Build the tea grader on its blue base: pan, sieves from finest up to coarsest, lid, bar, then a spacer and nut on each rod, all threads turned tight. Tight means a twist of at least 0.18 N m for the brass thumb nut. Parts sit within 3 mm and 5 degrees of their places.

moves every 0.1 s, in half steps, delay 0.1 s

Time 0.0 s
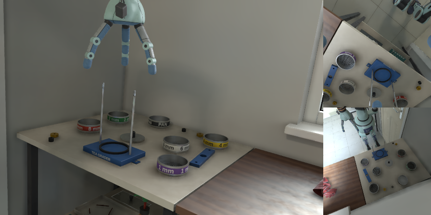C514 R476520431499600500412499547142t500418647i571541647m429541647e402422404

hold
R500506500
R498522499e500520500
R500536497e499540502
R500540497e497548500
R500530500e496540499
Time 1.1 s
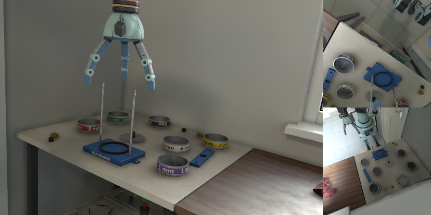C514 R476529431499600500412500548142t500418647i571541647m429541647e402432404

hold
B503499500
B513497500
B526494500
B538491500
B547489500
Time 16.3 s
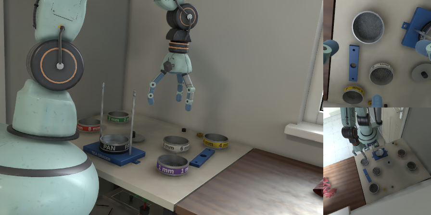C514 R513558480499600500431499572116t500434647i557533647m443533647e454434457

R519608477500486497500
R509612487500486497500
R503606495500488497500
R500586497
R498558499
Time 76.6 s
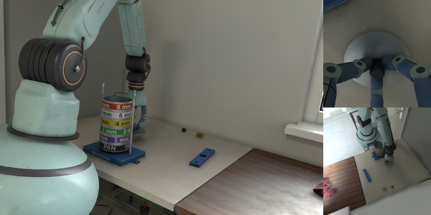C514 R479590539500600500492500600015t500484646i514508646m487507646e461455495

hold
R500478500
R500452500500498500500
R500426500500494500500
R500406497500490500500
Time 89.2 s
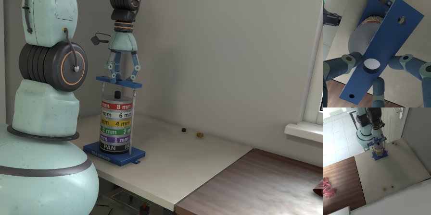C514 R468540501500600500558500582038t500468647i520514645m480514645e435430435

R502514501
R502518501
R500516500i496491498m503492498
R500508500
hold
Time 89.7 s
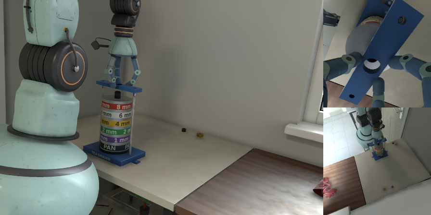C514 R468544501500600500558500582039t500468647i520514646m480514645e437430438

hold
R498510499
R500522497
R500526500
R500524500i493494496m506494497
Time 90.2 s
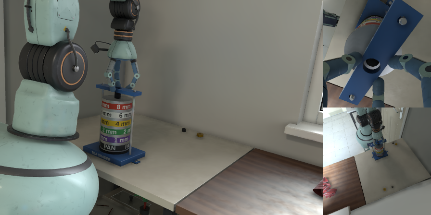C514 R468548501500600500558500582039t500468647i520514646m480514645e438430440

R500524500
R500522500
hold
R500504500i495493497
hold
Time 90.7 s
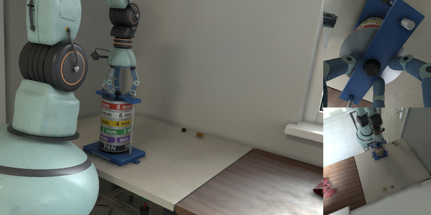C514 R468552501500600500558500582038t500469647i519515645m480515645e440430444

hold
R500500500t500509498i496494498m504495498
R500498500t500503499i499498499m501498499
Rt500499500i501501500m499500500
Rt500497500i503502500m497502500
R500498500t500495500i504502500m496502500
R500494500t500489500i514505501m486506501
R500476500t500493499m487504501
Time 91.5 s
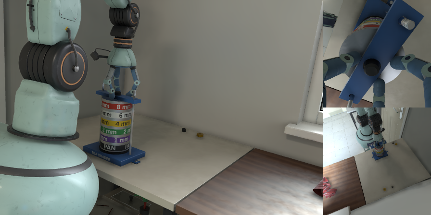C514 R468551501500600500558500582047t500464647i523518645m476517645e439430443

R502458504i510503501m490503501
R516450519
R531454539
R549476562i502500500
R564500580
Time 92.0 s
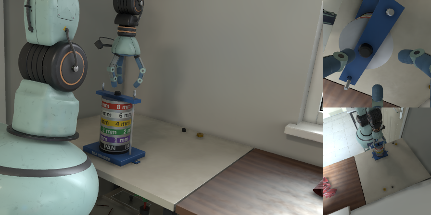C514 R472541507500600500558500582066t500458646i535521646m465521646e440431445

R569520586
R566530584
R565536581
R565540581
R564544580
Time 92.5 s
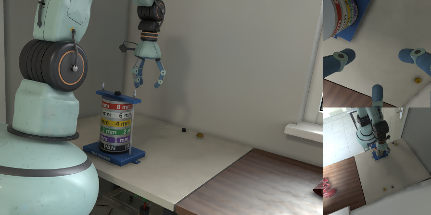C514 R491547530499600499558501582067t500458646i536521646m465521646e455438470

R562546579
R564548580
R562550579
R560552577
R560554577
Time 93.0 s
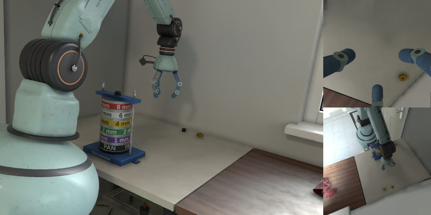C514 R507560551499600499558501582067t500458646i536521646m465521646e469454491

R561556576
R561558576
R560560575
R557562572
R553566567
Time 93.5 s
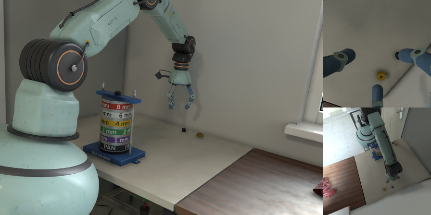C514 R525577573499600499558501582067t500458646i536521646m465521646e481480507

R549568562
R531560539
R514552518
R505528506
hold
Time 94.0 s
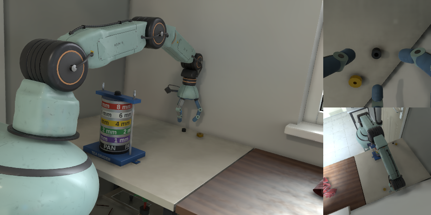C514 R532591582499600499558501582067t500458646i536521646m465521646e486502514

R499500502
hold
hold
hold
R501512498t500511500i490494500m510494500
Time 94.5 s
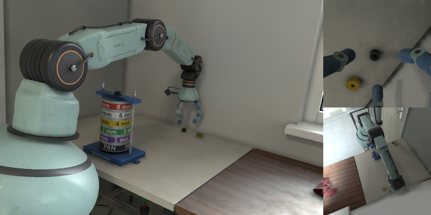C514 R532591582500600500558500582067t500458646i536521646m465521646e486502514

R501524496
R501536496t500511500i490494500m510494500
R501540496t500501500i498499500m502499500
R500536497t500504499i494497498m506496498
R500524500t500504500i497498500m503498500
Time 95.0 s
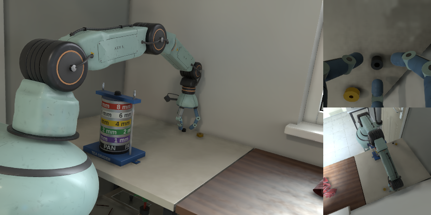C514 R533600581500600500558500582044t500469646i526515646m475515646e487506514

Rt500504501
R500504500t500499501i501501501m499500501
Rt500503499i495497499m505497499
Rt500501500i501500500m499500500
Rt500504499i496498499m504498499
Rt500507498i492496497m508496497
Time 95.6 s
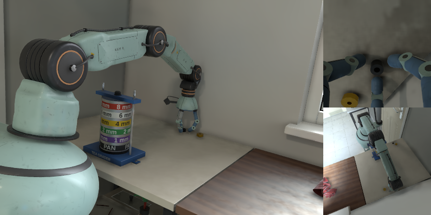C514 R533601581500600500558500582035t500474646i522513646m479512646e487507514

Rt500511496i486492494m514492494
Rt500510496i488493494m512493494
Rt500499502i503501503m498501503
Rt500496502i505503503m495502503
Rt500501500i498499500m502499500
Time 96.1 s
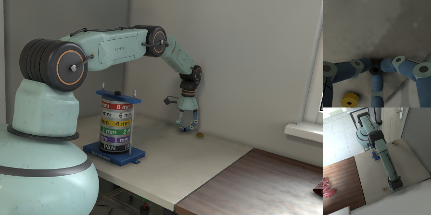C514 R533601581500600500558500582018t500481645i514508644m487508644e487507514

Rt500509497i489494495m511493495
Ri488493494m512493494
Rt500496502i504503503m496502503
Rt500501500i500500501m500499500
Rt500506497i494497497m506496496
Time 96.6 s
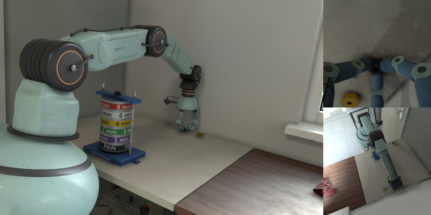C514 R533601581500600500558500582016t500481645i513508644m488507645e487507514

R500498500t500510496i488493494m512493494
R500494500t500507497i492495496m508495496
R500484500
R500468500
R500458500t500507497i492495496m508495496
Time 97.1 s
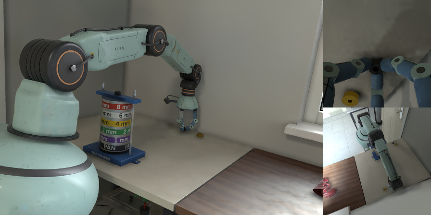C514 R533599581500600500558500582013t500483645i512507644m490506644e487505514

R500470500
R500488500t500508497
Ri491495495m508494495
hold
R498498499t500508496m509494495
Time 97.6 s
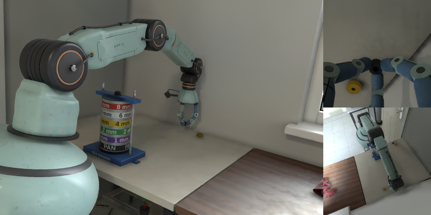C514 R533593581500600500558500582012t500483645i512507644m490506644e486502513

R496482495
R492464484500498500500
R481446464500490500500
R472432450500484500500
R465428438500480500500
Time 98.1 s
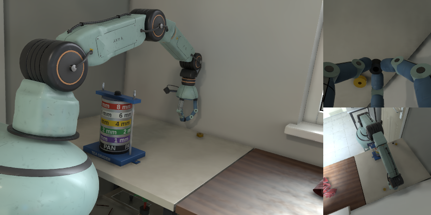C514 R530584576500600501554499584012t500483645i512507644m490507644e483485509

R462428433497476500500
R461430431497474500500
R459432429497472500500
R459432427499472502500i491494495m508493495
R459434427499472502500
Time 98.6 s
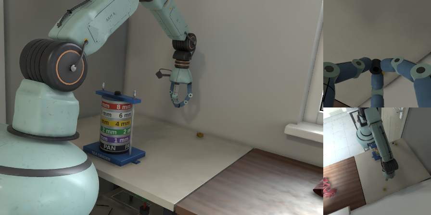C514 R519565558501600500532500595012t500483645i512507644m490506644e473459493

R459436427497474500500
R459438427497474500500
R457438425499474502500
R456440424499474502500
R455440421497472500500
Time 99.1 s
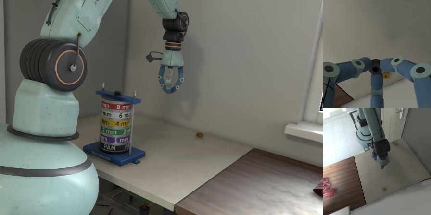C514 R507548537500600501508499600012t500483645i512507644m489506644e460441474

R457442423497472500500
R457446423497474500500
R456448420497474500500
R453452418499472502500
R452456416499472502500
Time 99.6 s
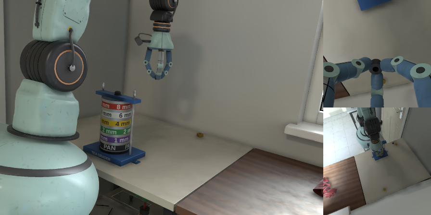C514 R495534516501600501483500598012t500483645i512507644m489506644e444432452

R451464414497474500500
R451476414497474500500
R459502424497478500500
R465528438499484502500
R480542463499490502500
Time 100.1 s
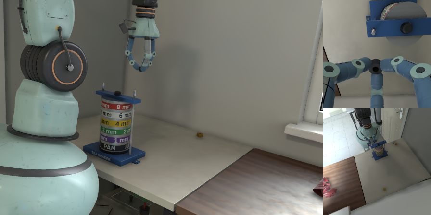C514 R482529493501600501461500592012t500483645i512507644m489506644e428431434

R493540485
R500526497
hold
hold
hold
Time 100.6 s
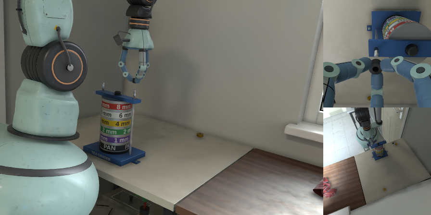C514 R481536490500600500458500591012t500483645i512507644m489506644e429431435

R500516500
R500528500
R500528503
R500520503
R500516500
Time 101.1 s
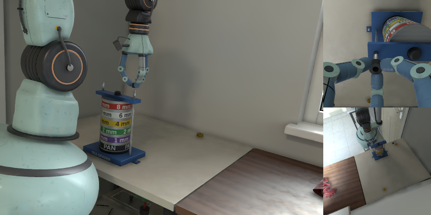C514 R481541490500600500458500591012t500483645i512507644m489506644e431430438

R500512497
R500506500
hold
R500500500
hold
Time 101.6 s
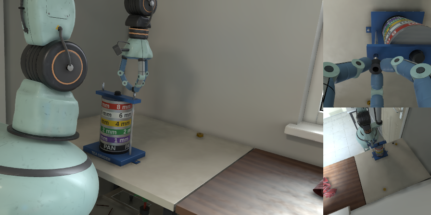C514 R480543490500600500458500591012t500483645i512507644m489506644e432430438

R500502500
R500512500
R500524500
R502528501t500509496i492494495m508492495
R500526500
R500516500
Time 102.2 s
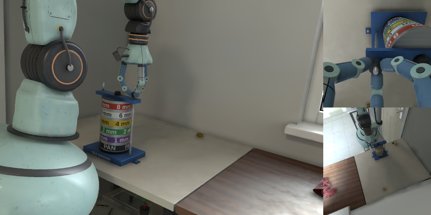C514 R481549490500600500458500591012t500483645i512507644m489506644e435430442

hold
hold
R500500500t500507497i494496497m506495496
R500498500t500502499i498498499m502498499
Rt500499500i501501500m499500500
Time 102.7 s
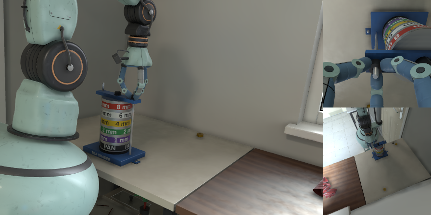C514 R481549490500600500458500591013t500483645i512507644m489506644e435430442

Rt500497500i503502500m497501500
Rt500495500i504502500m496502500
R500494500t500492500i508504501m490506501
R500478500t500495501i507504502
R496462502i506504502m494504502
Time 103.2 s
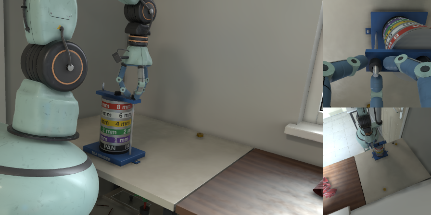C514 R481547490500600500458500591030t500475646i519511645m480511645e434430440

R473452510500502500500m497502501
R446452518500506500500
R423460526500508500500m499501500
R409472531499508502500t500499500
R404484535500510503500
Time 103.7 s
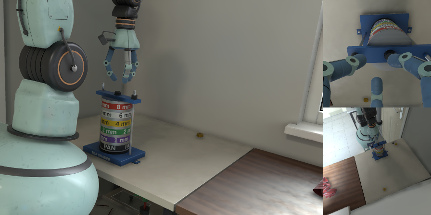C514 R465536495501600500463501593035t500474646i522513647m477513646e432431427

R400494537500510503500
R398504536500510503500
R398512536500510503500
R402522534500510503500
R405532533500510503500
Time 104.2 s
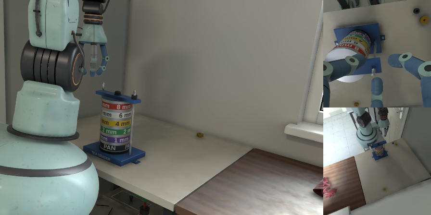C514 R436538506502600500473501596036t500474646i522513647m477513646e444431430

R408544533500510503500
R412554531500510503500
R419566528500510503500
R428576525500510503500
R441586521500510503500
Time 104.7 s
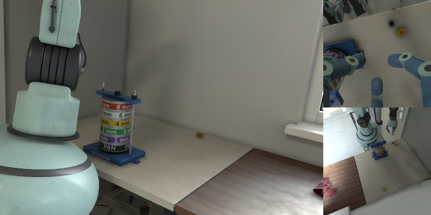C514 R417552513502600499481501598036t500473646i522513647m477513646e443432454

R451594517502510504500
R462600512500510503500
R471604509500508503500
R483602507502508501500
R490598503502508501500
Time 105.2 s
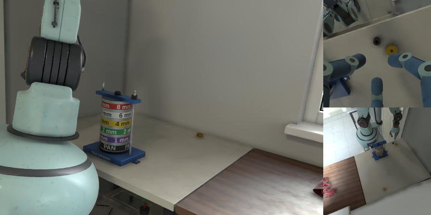C514 R408579516501600499490501599036t500473646i522513647m477513646e431441480

R496576499
R498554499
R500528500
hold
hold
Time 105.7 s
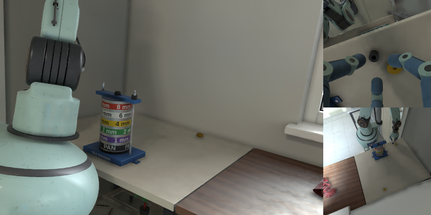C514 R407591516500600500492500600036t500473646i522513647m477513646e427448491

hold
R505510496
R510522493
R506532495
R501538498
R500534500
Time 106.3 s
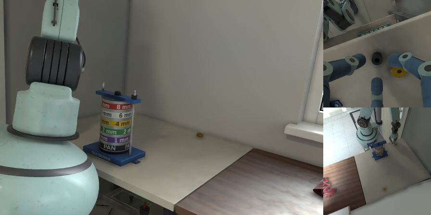C514 R408596515500600500491500600036t500473646i522513647m477513646e425452496

R501524498
R501512498
R500504500
Ri501500500
hold
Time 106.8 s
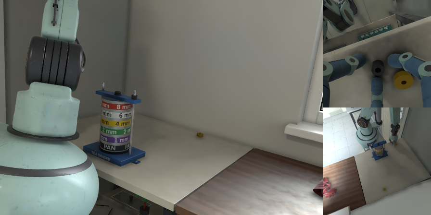C514 R408601515500600500492500600036t500473646i522513646m477513646e425454499

Rt500504500i496498500m504498500
hold
Rt500504500i496498500
Rt500504500i496498500m504498500
Rt500504500i496498500m504498500
Rt500504500i496498500
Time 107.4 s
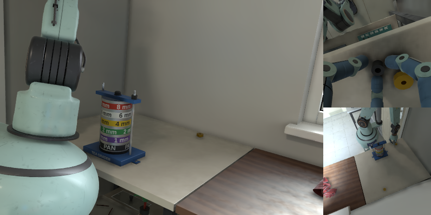C514 R408601515500600500492500600025t500479646i517510646m482510646e424454499

Rt500504500i496497500m504498500
Rt500504500i496497500m504498500
Rt500504500i496497500m504498500
Rt500504500i496498500m504498500
Rt500500499i498499499m501499499
Rt500504497i493496496m507496496
